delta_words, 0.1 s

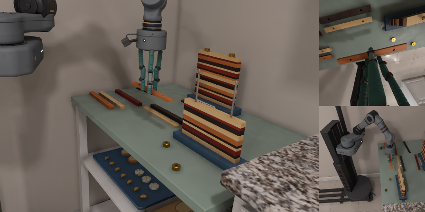R -21 278 960, 0 100 0, 90 0 -43, 32. Base. Camera 442, 2 34 94, 100 -5 0

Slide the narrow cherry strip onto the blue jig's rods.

R right 34 up 37 near 25 tipaway 0 close 8 B500500500
